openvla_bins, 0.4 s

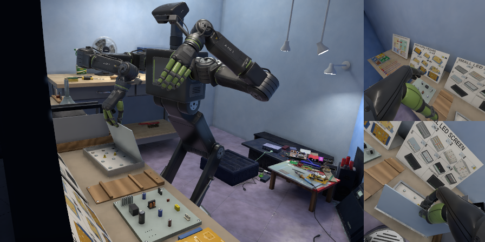R -269 9 1140, 12 91 39, -76 33 -55, 0, tips 15 41 125, 23 53 126, 7 53 124, -10 43 56, -22 42 51. L -60 -133 875, -59 77 24, 1 -29 96, 96, tips 15 12 123, 21 -106 124, 4 -106 125, -13 -107 122, -28 -104 102. Base. Camera 513, 5 -96 -29

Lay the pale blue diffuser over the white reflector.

128 128 128 128 128 128 72 133 89 136 129 133 130 128 132 130 128 128 128 128 128 128 128 128 128 128 128 128 255 128 128 128 128 128 128 128 128 128 128 128 128 128 128 128 128 128 128
